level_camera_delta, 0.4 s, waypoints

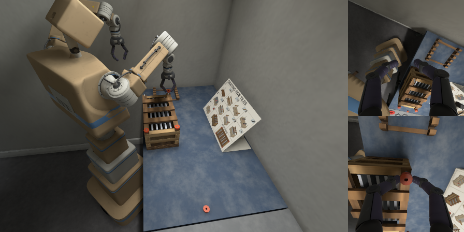R -28 631 959, 2 100 0, 98 -2 19, 22, tips 0 -19 145, 0 19 146. L -369 471 1111, 0 100 0, 84 0 54, 34, tips 0 26 146, 0 -25 146. Base. Camera 821, 1 68 74, 100 -2 0

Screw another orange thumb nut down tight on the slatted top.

R499503500500502500485t500517493i500475489 L500500500500500500500t500500500i500501500 B500500501
